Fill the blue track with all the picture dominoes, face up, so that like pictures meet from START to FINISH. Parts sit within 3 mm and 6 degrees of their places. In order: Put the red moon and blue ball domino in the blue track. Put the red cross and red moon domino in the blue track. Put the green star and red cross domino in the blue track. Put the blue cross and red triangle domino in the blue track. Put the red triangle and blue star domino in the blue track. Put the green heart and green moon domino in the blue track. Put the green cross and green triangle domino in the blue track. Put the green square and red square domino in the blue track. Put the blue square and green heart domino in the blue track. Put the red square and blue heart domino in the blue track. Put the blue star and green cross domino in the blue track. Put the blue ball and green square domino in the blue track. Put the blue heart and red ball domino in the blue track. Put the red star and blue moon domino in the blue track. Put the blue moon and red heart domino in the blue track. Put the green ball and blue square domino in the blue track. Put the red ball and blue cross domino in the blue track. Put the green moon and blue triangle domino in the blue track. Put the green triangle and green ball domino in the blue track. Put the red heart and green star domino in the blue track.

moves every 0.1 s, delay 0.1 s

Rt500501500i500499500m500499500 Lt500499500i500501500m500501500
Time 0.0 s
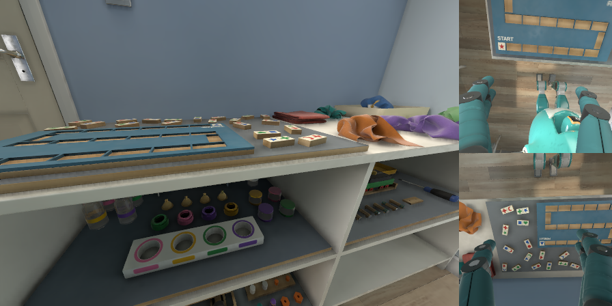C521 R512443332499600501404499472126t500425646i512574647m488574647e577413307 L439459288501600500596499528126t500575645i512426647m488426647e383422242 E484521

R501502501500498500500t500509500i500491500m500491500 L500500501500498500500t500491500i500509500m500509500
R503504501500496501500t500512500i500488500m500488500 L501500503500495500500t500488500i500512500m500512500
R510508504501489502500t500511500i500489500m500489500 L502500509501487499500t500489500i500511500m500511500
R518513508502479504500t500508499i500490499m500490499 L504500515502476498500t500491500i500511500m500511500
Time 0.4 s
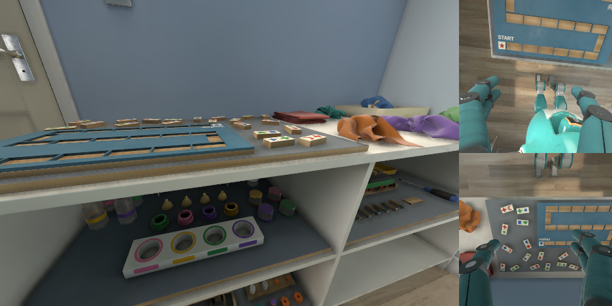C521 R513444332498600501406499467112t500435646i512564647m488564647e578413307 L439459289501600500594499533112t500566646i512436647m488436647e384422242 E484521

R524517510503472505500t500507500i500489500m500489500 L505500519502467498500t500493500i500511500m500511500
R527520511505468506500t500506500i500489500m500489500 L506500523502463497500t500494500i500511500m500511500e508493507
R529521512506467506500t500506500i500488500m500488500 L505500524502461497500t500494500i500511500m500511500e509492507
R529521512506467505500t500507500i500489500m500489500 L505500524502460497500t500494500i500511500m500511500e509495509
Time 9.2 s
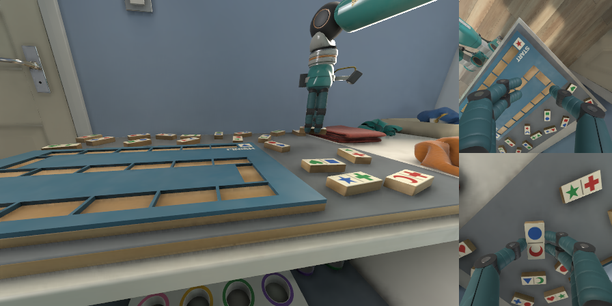C517 R550513354500600500460500408025t500479645i512521647m488521647e594449293 L405476297500600500424500565044t500531645i512470646m488470646e361448245 E506517

R457499446499486500500e502490496
R457500446499485500500e497490499
R457500446499485500500e491492503
R457500446499486500500e486493506
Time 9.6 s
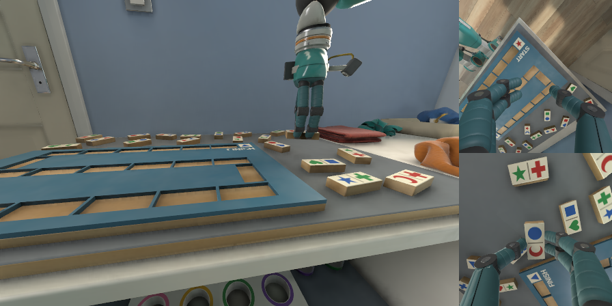C517 R532512331501600501480501402025t500479645i512520646m488520646e595445291 L405476297500600500424500565044t500531645i512470646m488470646e361448245 E506517

R457500447499486501500e479494509
R457500447499486501500e474495511
R459501448499486500500e469494512
R464503454500488500500
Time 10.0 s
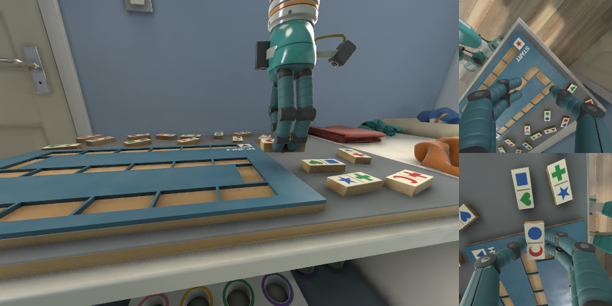C517 R514512307501600501501501400025t500479645i512520646m488520646e587442294 L405476297500600500424500565044t500531645i512470646m488470646e361448245 E506517

R470505463500490500500
R482506477499494500500
R492506489499497500500
R498504497
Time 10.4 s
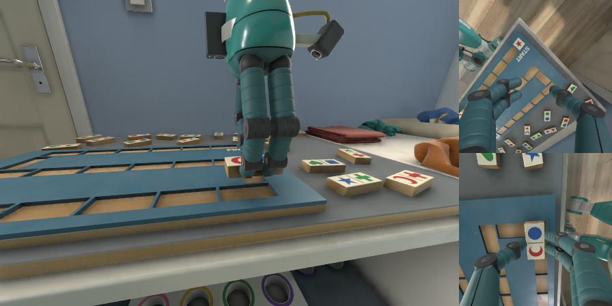C517 R501514291501600501516501401025t500479645i512520646m488520646e574441298 L405477297500600500424500565044t500531645i512470646m488470646e361448245 E506517

hold
hold
hold
R499502499499500501500
R498503498
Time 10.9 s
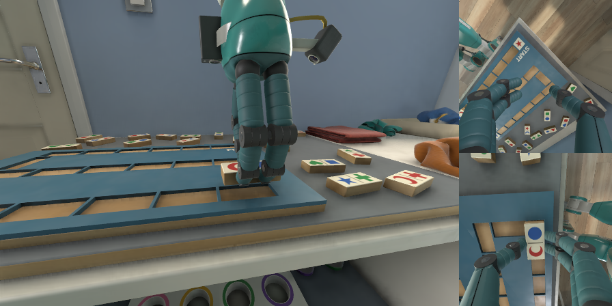C517 R501515290501600500516500401025t500479645i512520646m488520646e573442299 L405477297500600500424500565044t500531645i512470646m488470646e361448245 E506517

R499505499
R499507499
R499508499
R500508500
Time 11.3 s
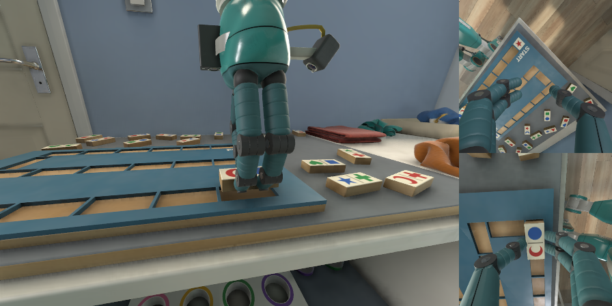C517 R500517290500600499517499401025t500479645i512520646m488520646e573443299 L405477297500600500424500565044t500531645i512470646m488470646e361448245 E506517

R501506500
R500504500
R500502500
hold
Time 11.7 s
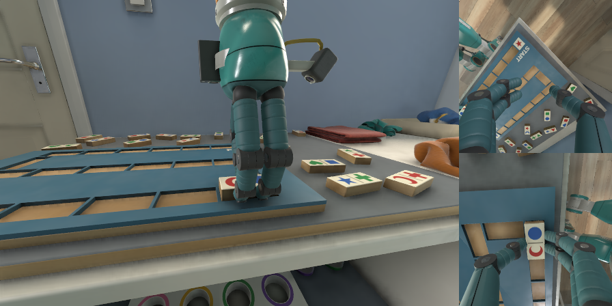C517 R500519290500600500516500401025t500479645i512521646m488521646e573445300 L405477297500600500424500565044t500531645i512470646m488470646e361448245 E506517

hold
R500501500t500506499i500495499m500495499
Rt500499500i500499500m500499500
R500500500t500498500i500502500m500501500
Rt500497500i500503500m500503500
Rt500497500i500504500m500504500
Rt500492500i500507500m500508500
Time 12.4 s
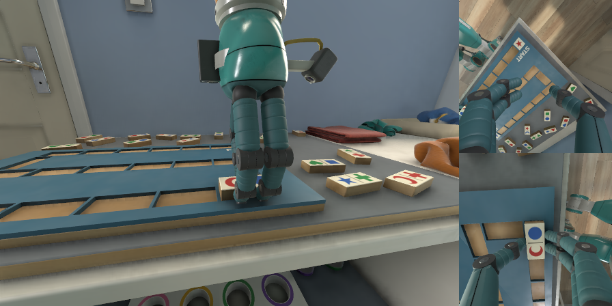C517 R500519290500600500516500401029t500477645i512523647m488523647e573445300 L405477297500600500424500565044t500531645i512470646m488470646e361448245 E506517

R501495500t500491500
R503489501t500491500
R513484502500498501500t500497500
R526484504500496500500
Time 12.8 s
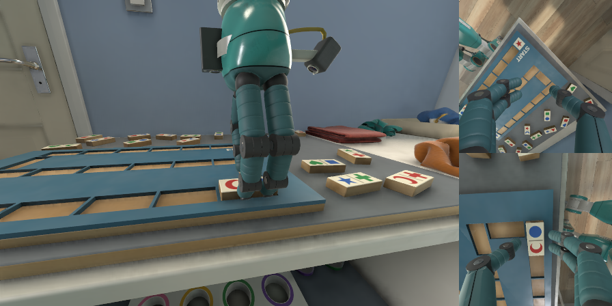C517 R501516290500600499517500401045t500468645i512529647m488530647e573444299 L405477297500600500424500565044t500531645i512470646m488470646e361448245 E506517

R545489507500494500500t500502500e546493480
R560496509499492500500
R568499510499491500500t500501500
R569500510500490500500
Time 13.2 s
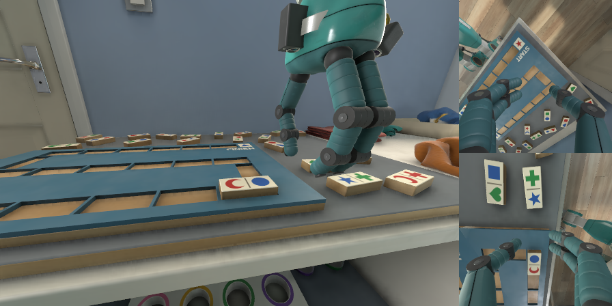C517 R522512294500600499527499404044t500469645i512529647m488530647e593441291 L405477297500600500424500565044t500531645i512470646m488470646e361448245 E506517

R568500511500490500500
R565501511500491500500e546505450
R554505508500493500500e532503458
R539510506500494499500e521503471
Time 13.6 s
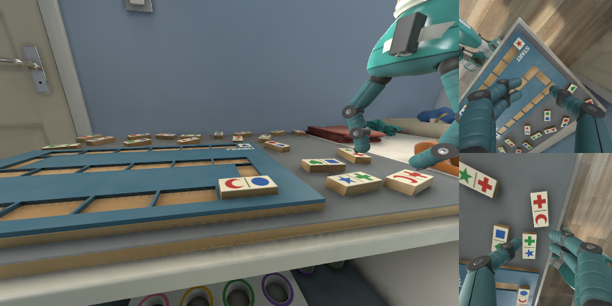C517 R551513298499600500539500408044t500469645i512529647m488530647e617445271 L405476297500600500424500565044t500531645i512470646m488470646e361448245 E506517

R521513504
R508512502
R501507500
hold
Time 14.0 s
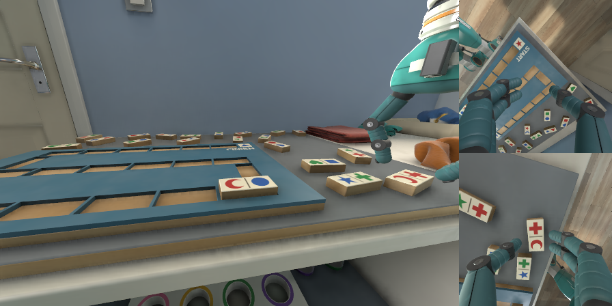C517 R559517300500600499543499410044t500469645i512529647m488530647e623446263 L405476297500600500424500565044t500531645i512470646m488470646e361448245 E506517

hold
hold
R501507501t500505500i500495500m500494500
R502514501501499501500
R501513500t500505500i500495500
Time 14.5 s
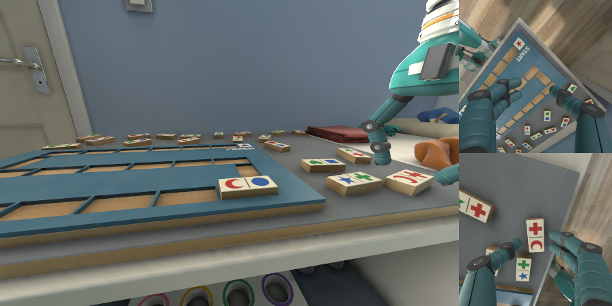C517 R559519300500600500543500410043t500470645i512529647m488530647e623447263 L405476297500600500424500565044t500531645i512470646m488470646e361448245 E506517

R501507500500500500500t500505500i500495500m500494500
R500502500t500505500i500495500m500494500
Rt500505500i500494500m500494500
Rt500505500i500494500m500494500
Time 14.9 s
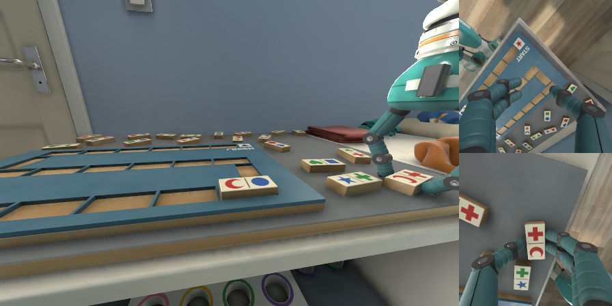C517 R559522300500600500543500410029t500476645i512523647m488522647e623449263 L405476297500600500424500565044t500531645i512470646m488470646e361448245 E506517

R500499500t500501499i500499499m500498499
R500493500t500505498i500496498m500496498
R499486500500499500500t500510496i500494497m500493497
R493479499500493500500t500512496i500492497m500492497
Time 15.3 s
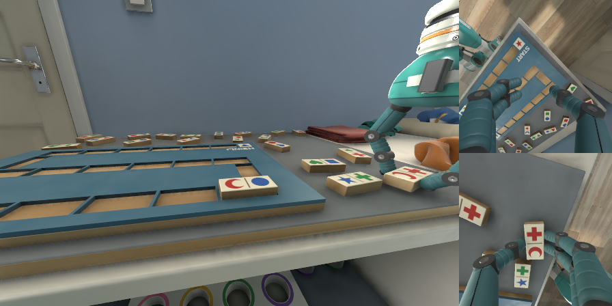C517 R559520300500600500544500410026t500477645i512520646m488520647e623448263 L405476297500600500424500565044t500531645i512470646m488470646e361448245 E506517

R486476498500485500500
R476483497500474500500
R468492496500465500500e482496525
R463497495500460501500m500492498e477497529
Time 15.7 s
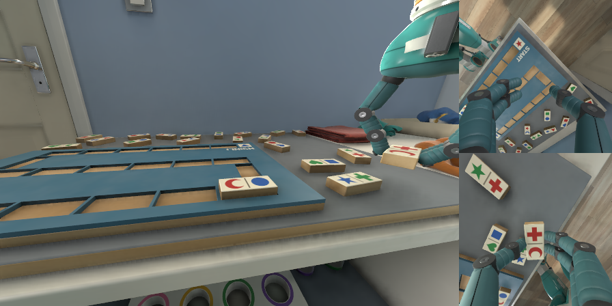C517 R552513299500600500567500426025t500478645i512520646m488520646e621446266 L405476297500600500424500565044t500531645i512470646m488470646e361448245 E506517

R461499494500458501500e474497530
R461500494500458501500
R462500494500458500500
R462500494500458500500
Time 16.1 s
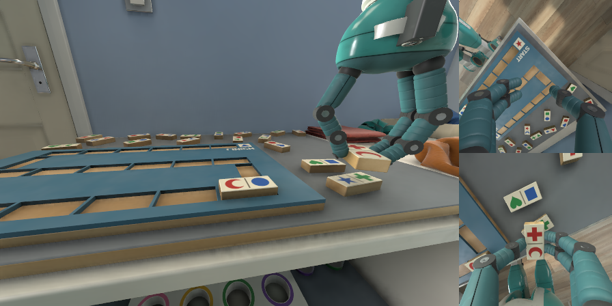C517 R535512296499600500598501479025t500478645i512520646m488520647e610445279 L405477297500600500424500565044t500531645i512470646m488470646e361448245 E506517

R462500494500458501500
R462501495499459501500e465502524
R462501495500459500500
R461500494500458500500
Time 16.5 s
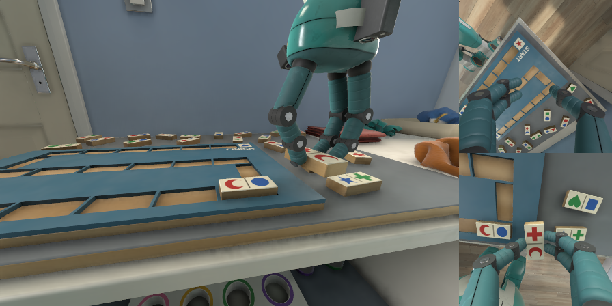C517 R518512293500600500592500540025t500478645i512520646m488520647e595446291 L405476297500600500424500565044t500531645i512470646m488470646e361448245 E506517

R461499494500457501500
R462500495500458501500e462504515
R462500495500458501500e460501512
R461500494500458500500
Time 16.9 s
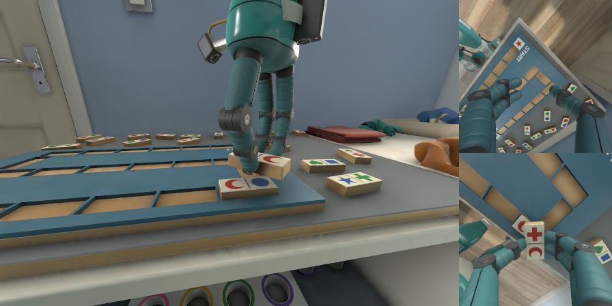C517 R501512291500600500550500586025t500478645i512520646m488520647e578448299 L405477297500600500424500565044t500531645i512470646m488470646e361448245 E506517

R462500494500459500500
R467503495500464501500
R474505496500471501500
R484506498500482500500
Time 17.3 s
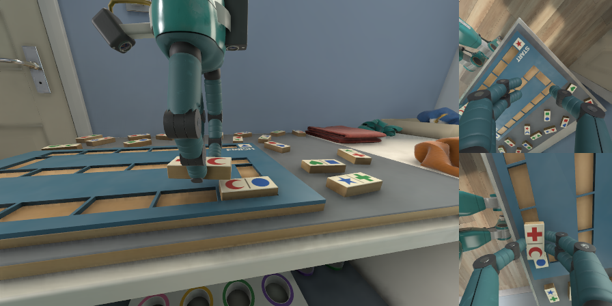C517 R485513288500600500491500600025t500478645i512520646m488520647e559451303 L405477297500600500424500565044t500531645i512470646m488470646e361448245 E506517

R493506499500491500500
R498504500
hold
R500500500
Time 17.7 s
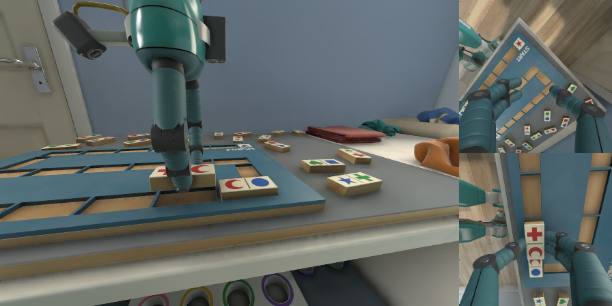C517 R483515288500600500483500599025t500478645i512520646m488520647e557453303 L405477297500600500424500565044t500531645i512470646m488470646e361448245 E506517

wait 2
R500504499501500500500
R501507499502499500500
R501509499
R500508499
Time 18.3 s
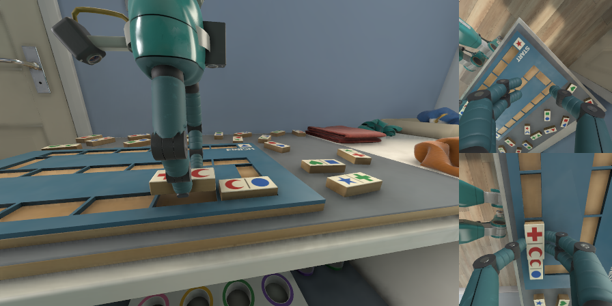C517 R483517287500600501483499599025t500478645i512520646m488520647e556453303 L405477297500600500424500565044t500531645i512470646m488470646e361448245 E506517

R499506499
R500504500
R500502500
hold
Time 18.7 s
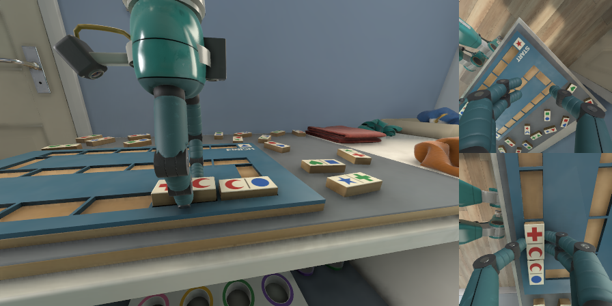C517 R483519287500600502483498598025t500478645i512520646m488520647e556455304 L405477297500600500424500565044t500531645i512470646m488470646e361448245 E506517

hold
R500501500t500505499i500496500m500496499
Rt500501500i500499500m500499500
Rt500498500i500501500m500502500
Rt500497500i500503500m500503500
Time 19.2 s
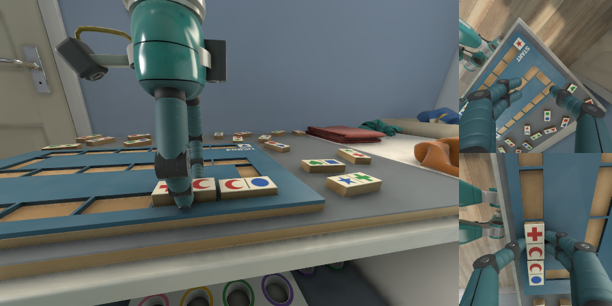C517 R483519287500600502483498598026t500478645i512521647m488520647e556455304 L405477297500600500424500565044t500531645i512470646m488470646e361448245 E506517

Rt500496500i500504500m500504500
R500499500t500492500i500508500m500509500
R500494500t500491501i500509500m500510500
R502488501500501499500t500494501m500507500
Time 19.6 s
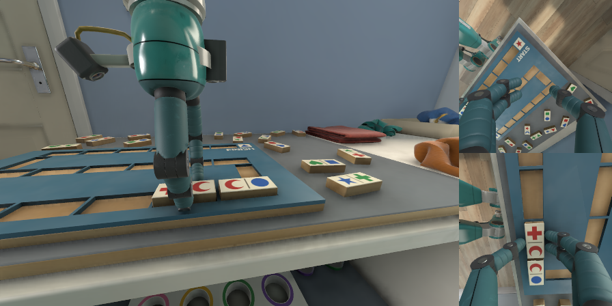C517 R483519287500600502483498598034t500474645i512524647m488524647e556455304 L405477297500600500424500565044t500531645i512470646m488470646e361448245 E506517

R512484506500508500500t500498500i500503500m500502500
R524484513500516500500e527487496 Le500501500
R540490521500527500500t500501500i500499500e544490493
R553496528500536500500e556494488
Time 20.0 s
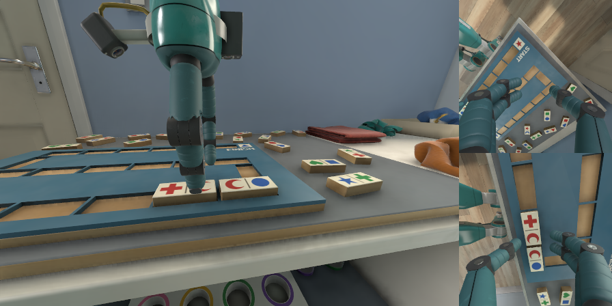C517 R488513290500600502494498600046t500468646i512531647m488531647e562451303 L405477297500600500424500565044t500531645i512470646m488470646e361448245 E506517

R560500531500540500500 Le501496499
R561500532500542500500
R561499532500542500500
R561501532500542500500
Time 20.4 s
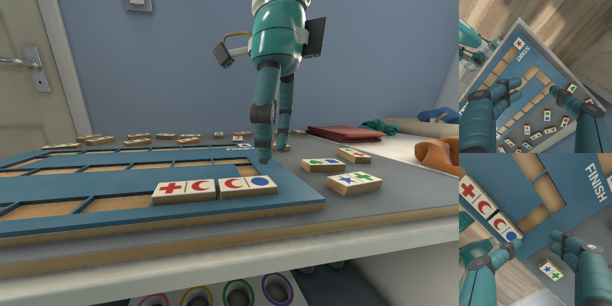C517 R512512303500600501549499587044t500469646i512530647m488530647e587449296 L405476297500600500424500565044t500531645i512470646m488470646e361447244 E506517

R561501533500542500500
R561500533500542499500
R561500532500541499500
R558501531500539500500
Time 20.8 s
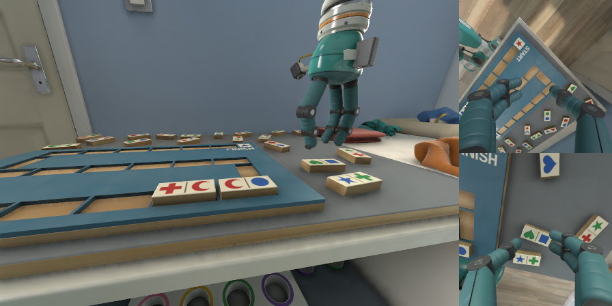C517 R539512317500600500591500541044t500469646i512530647m488530647e606450284 L405477297500600500424500565044t500531645i512470646m488470646e361447244 E506517

R548506525500532500500e516501484
R534510518500523499500e510502490
R518513510500513499500e504502496
R507513504501505500500e502505499
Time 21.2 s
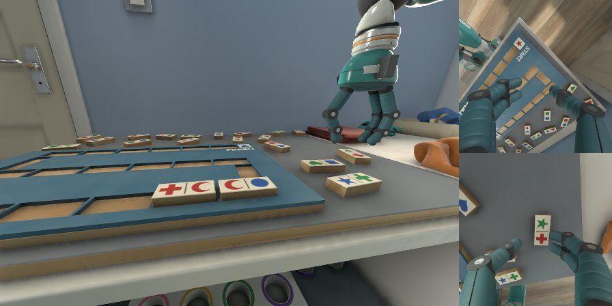C517 R560515328500600499600500494044t500469646i512530647m488530647e614451277 L405477297500600500424500565044t500531645i512470646m488470646e361447244 E506517

R501507501e501504500
hold
hold
hold
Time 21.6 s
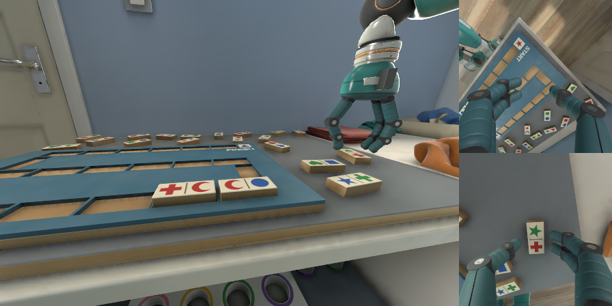C517 R562518329500600500599500489044t500469646i512530647m488530647e615453276 L405477297500600500424500565044t500531645i512470646m488470646e361447244 E506517

R500507499t500505500i500496500m500495500
R500513499i500495500
R500512499t500506500i500495500m500495500
R500506500t500506500i500495500m500494500
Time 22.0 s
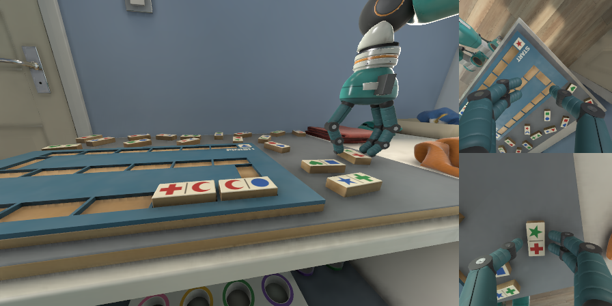C517 R562521329500600500599500489038t500472646i512527647m488527647e615454277 L405477297500600500424500565044t500531645i512470646m488470646e361447244 E506517

Rt500506500i500495500m500495500
R500501500t500506500i500495500m500494500
Rt500506500i500495500m500494500 L500501503500503500500
R500499500t500503499i500499499m500498499 L499503507500509500500
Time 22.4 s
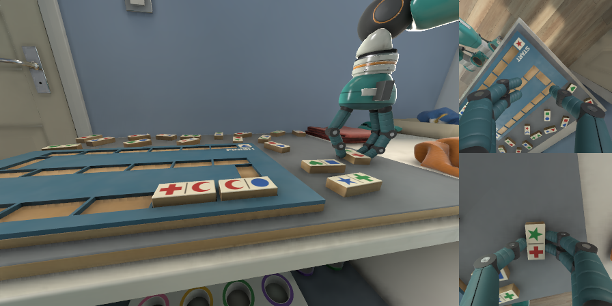C517 R562523329500600500599500489028t500478646i512523647m488522647e615454277 L405477297500600500424500565044t500531645i512470646m488470646e361447244 E506517

R500493500t500506497i500496498m500495498 L498505517500520500500
R498485499t500511496i500493498m500492497 L497507526500530500500
R490479495500495499500t500512496i500492498m500491497 L497509532500538500500
R478477490499488499500t500511496i500492498 L497510534500542500500
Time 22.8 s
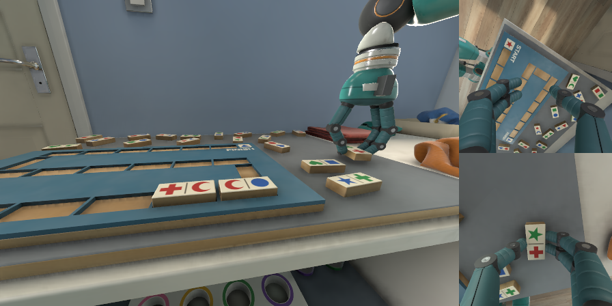C517 R561518329500600500600500490025t500479645i512522646m488521647e614452277 L404479306500600499450501587044t500531645i512470646m488470646e362445250 E506517

R461482482499478500500i500491497m500491497e486490512 L496511536500544500500
R447491476500471500500e479493519 L496513536500544500500
R440497472500467500500e473497524 L496514536500544500500
R438499472499465501500e465499528 L496514536501545500500
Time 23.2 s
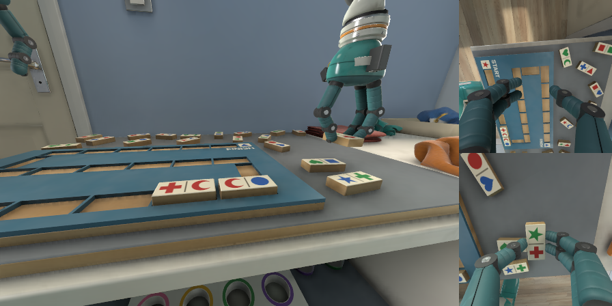C517 R546512322501600500598499519025t500480645i512522646m488521647e609449281 L403483319500600499504501600044t500531645i512470646m488470646e365443258 E506517

R438501472499465500500e460500529 L496515536501545500500
R438500472500465500500e456501528 L496514535501544500500
R438500472500466501500e451501526 L496515535500544500500e513499524
R438499472499466501500e446501523 L496514535500544500500e514498524
